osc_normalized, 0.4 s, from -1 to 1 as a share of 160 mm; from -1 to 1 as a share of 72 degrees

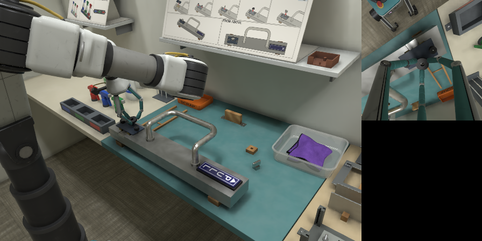R 421 51 105, 21 0 -98, 86 47 18, 31, tips 0 -21 199, 20 11 199, -18 11 199. Base. Camera -146 -763 672, 61 59 -52, 66 -75 -8

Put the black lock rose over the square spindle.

[-0.009, 0.003, -0.009, -0.003, 0.056, 0.000, 0.82, 0.000, 0.000, 0.000, 0.000, 0.000, 0.000, 0.000, 0.000, 0.000, 0.000, 0.000, 0.000]
